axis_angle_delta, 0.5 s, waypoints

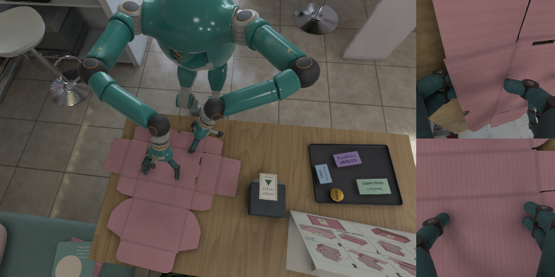R 672 -11 23, 48 -7 -88, -5 -100 5, 105, tips 0 -61 145, 12 61 147, -12 61 146. L 526 82 12, 23 -38 -90, 96 -3 27, 44, tips 0 31 130, 12 -29 130, -12 -31 131. Base. Camera 832 247 891, -35 -11 -93, -17 98 -5

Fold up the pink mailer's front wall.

right position: 0.0 0.0 -1.6; rotation: -0.87 0.49 0.04 2.4; gripper: 10.7; thumb: 0.0 -0.2 0.1; index: 0.0 0.0 0.0; middle: 0.0 0.1 0.1
left position: 1.5 -0.1 2.7; rotation: -0.12 0.99 -0.01 3.3; gripper: 4.4; thumb: 0.0 0.0 0.0; index: 0.0 -0.1 0.1; middle: 0.0 0.3 -0.3
base: 0.0 0.0 0.0
